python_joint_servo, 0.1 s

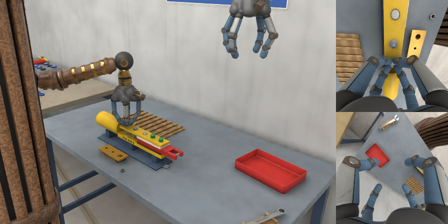R joints 72 88 -84 120 92 -96 -42, 570 -378 525, 0 0 -100, 0 100 0, 102, tips 0 -61 179, 61 0 179, 0 61 179, -61 0 179. L joints 84 22 -114 115 21 -104 85, 473 150 135, 0 -1 -100, -67 -74 1, 12, tips 0 15 178, 13 0 179, 0 -17 179, -18 1 179. Torso joints 635. Base. Camera -339 -927 735, 65 65 -38, 71 -71 0
right.servo_j([1.251, 1.542, -1.463, 2.088, 1.599, -1.679, -0.734])
right.gripper.move(0.102)
right.move_thumb(0.000, -0.061, 0.179)
right.move_index(0.061, 0.000, 0.179)
right.move_middle(0.000, 0.061, 0.179)
right.move_ring(-0.061, 0.000, 0.179)
left.servo_j([1.472, 0.379, -1.986, 2.004, 0.366, -1.824, 1.477])
left.gripper.move(0.012)
left.move_thumb(0.000, 0.015, 0.178)
left.move_index(0.013, 0.000, 0.179)
left.move_middle(0.000, -0.017, 0.179)
left.move_ring(-0.018, 0.001, 0.179)
torso.move(0.635)
base.move(0.000, 0.000, 0.000)

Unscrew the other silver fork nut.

right.servo_j([1.251, 1.542, -1.462, 2.090, 1.599, -1.679, -0.733])
left.servo_j([1.603, 0.291, -2.042, 2.005, 0.270, -1.858, 1.837])
left.gripper.move(0.000)
left.move_thumb(0.000, 0.004, 0.172)
left.move_index(-0.001, 0.000, 0.170)
left.move_middle(-0.006, 0.002, 0.168)
left.move_ring(0.003, -0.003, 0.167)
